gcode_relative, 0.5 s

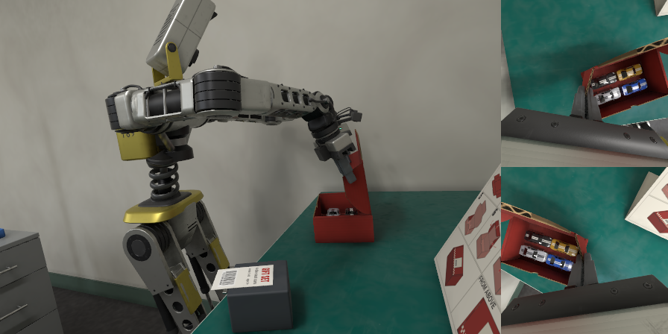R 546 -40 185, 34 17 -92, 53 -85 4, 2. L 539 229 185, 35 -15 -93, -49 -87 -4, 2. Base. Camera 565 -888 379, -31 94 -16, 95 30 -13

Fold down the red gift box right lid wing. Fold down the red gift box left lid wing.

T1 G91 G1 X-16.4 Y13.3 Z-6.1 A3.8 B-4.9 C-19.0 S3.4
T2 G91 G1 X-15.4 Y-13.8 Z-6.0 A-3.3 B-5.4 C19.2 S3.4
